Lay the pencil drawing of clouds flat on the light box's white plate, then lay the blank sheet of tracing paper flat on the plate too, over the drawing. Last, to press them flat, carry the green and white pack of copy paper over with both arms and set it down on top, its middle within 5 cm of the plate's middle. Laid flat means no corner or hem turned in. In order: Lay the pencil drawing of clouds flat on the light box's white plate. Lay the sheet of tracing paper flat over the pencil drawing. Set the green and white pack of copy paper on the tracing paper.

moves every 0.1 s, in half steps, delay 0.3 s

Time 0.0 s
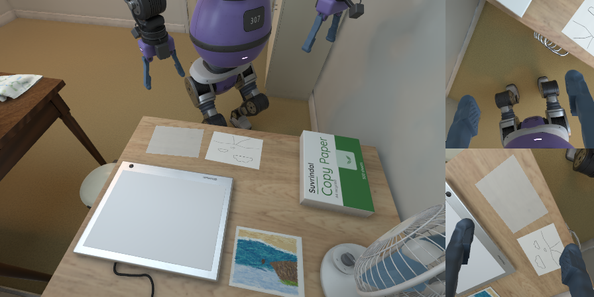C553 R459602394500600500582500558100e404517445 L578583415500600500418500442100e613538486

hold
R508514498499498496500
R522538497500494492497
R546570495500488485500
R570600493497482478500
R584604498492474477500
R591586508489468482495
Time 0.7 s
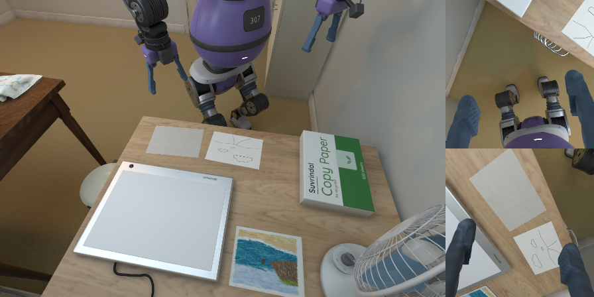C553 R462607393504600500580496560097e403520443 L578583415500600500418500442100e613538486

R593564518486462493500
R596548521480460503500
R597544517476458512500e563682478
R604546513472456521500
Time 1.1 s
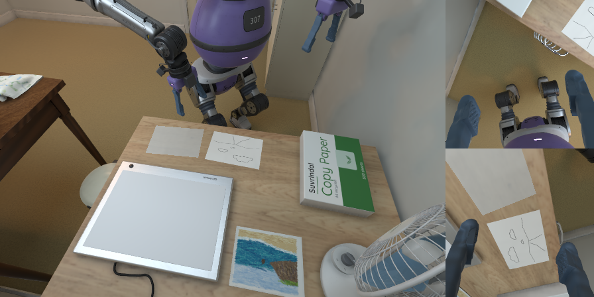C553 R480628394518598498564490576092e403545433 L578583415500600500418500442100e613538486

R607554506470458528500
R605566499470460530497
R588562497474466527500
R561546497482478519500
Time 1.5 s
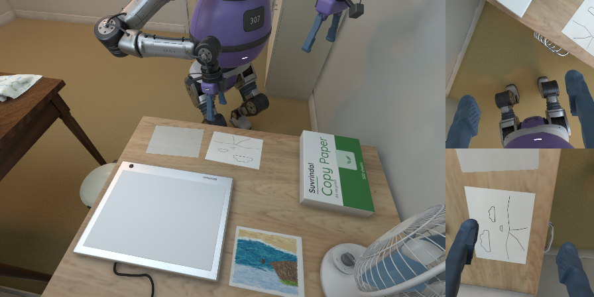C553 R502638397509598485536511593092e416584427 L578583415500600500418500442100e613538486

R532526498490488511500
hold
R500504500
hold
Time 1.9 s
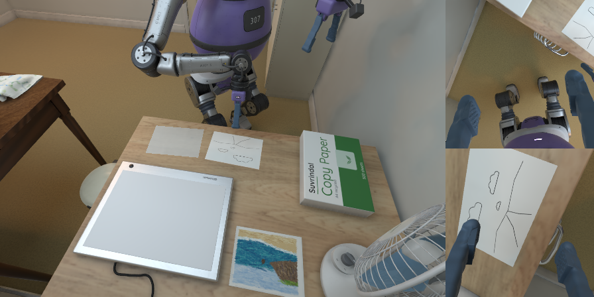C553 R519650397497595470512530594089e440601423 L578583415500600500418500442100e613538486

hold
hold
R500512500500502500500
R502528500500504500500
R504546501500506500500
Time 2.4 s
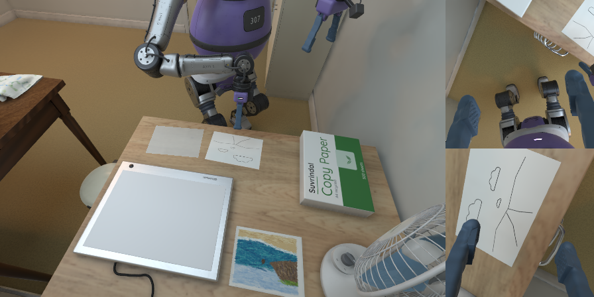C553 R519650397496595469511531594089e442602423 L578583415500600500418500442100e613538486

R504558501500510500500
R504562501500510500500
R505562503502510500500
R503554503
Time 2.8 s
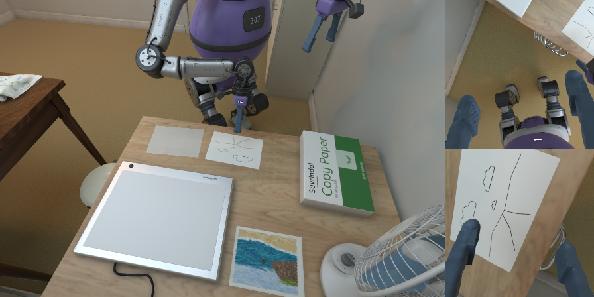C553 R520656397495595469514531594089e443604424 L578583415500600500418500442100e613538486

R502542501500504498500
R500528500
R500516500
R500508500500500500500
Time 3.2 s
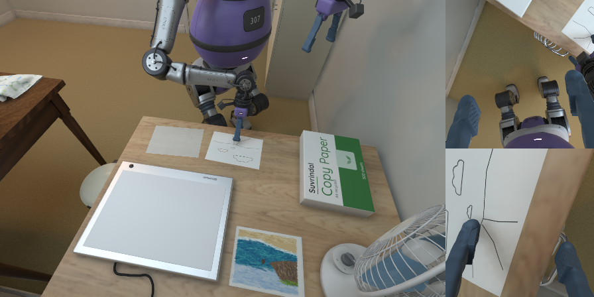C553 R521669397493595470520530593089e446609428 L578583415500600500418500442100e613538486

hold
hold
R501510512498500500500
R504512524494500501500
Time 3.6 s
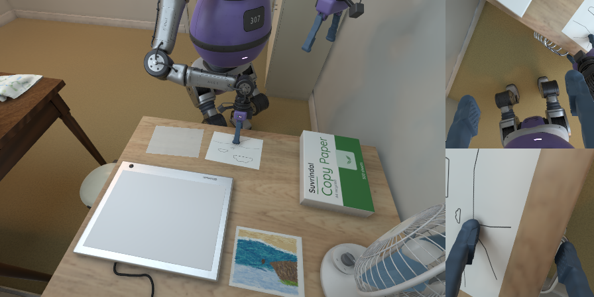C553 R521673397493595469521532592089e446610429 L578583415500600500418500442100e613538486

R505514536489498505500
R505516544483500506500
R506518550481500505500
R506518548479500505500
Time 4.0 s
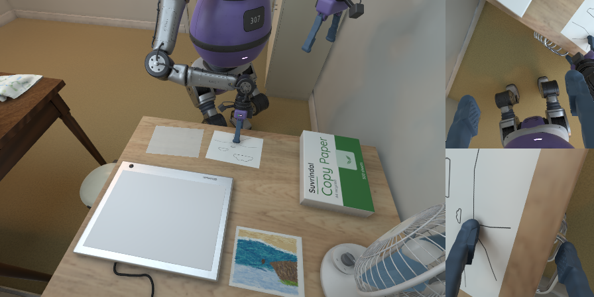C553 R521673399493593465521536591090e447611430 L578583415500600500418500442100e613538486

R504518542477500506500
R502518534477500506500
R502516526483500504500
R500510516489500505475
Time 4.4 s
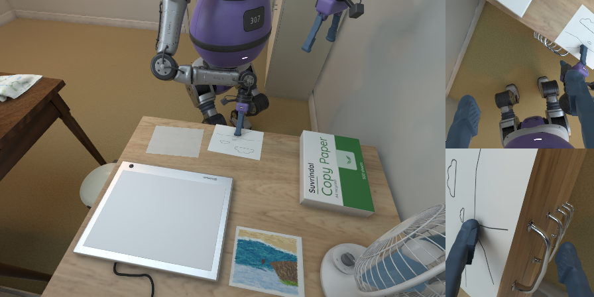C553 R523675408489586450520551583090e450616434 L578583415500600500418500442100e613538486

R496496501487500505500
R495484489481498505460
R498476482474500504460
R497480488475500506460
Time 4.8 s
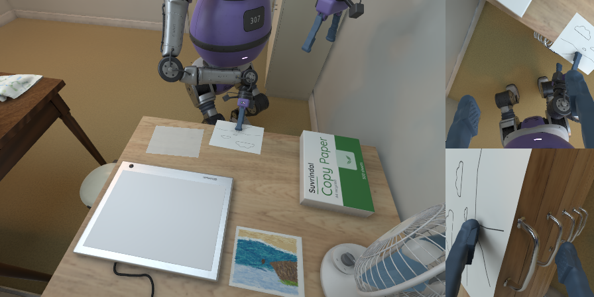C553 R523677413485576437517565574090e453620438 L578583415500600500418500442100e613538486

R496484493477500506474e514500497
R496486493479500505467
R497488488481500505500
R498490490486500503500
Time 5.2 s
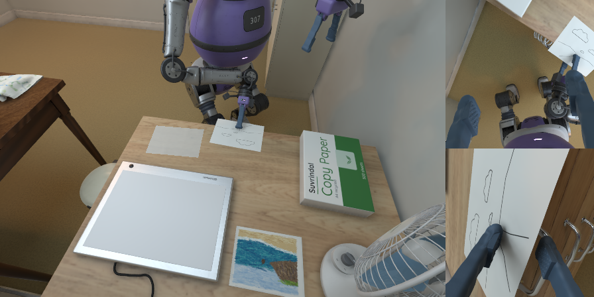C553 R523672410483563424514578561033e455620438 L578583415500600500418500442100e613538486

R499494494492500502500
R500496498
R499484496
R498468490
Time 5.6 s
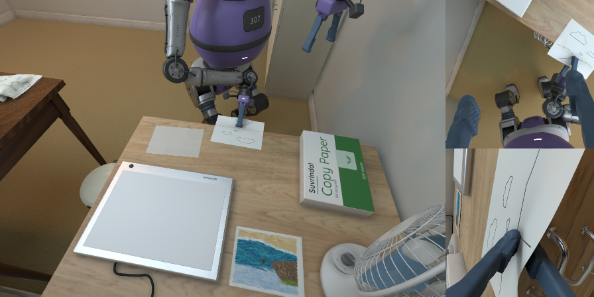C553 R522670408481551416511586550001e457620438 L578583415500600500418500442100e613538486

R498446482
R495428472
R494420458
R490418445e483462459
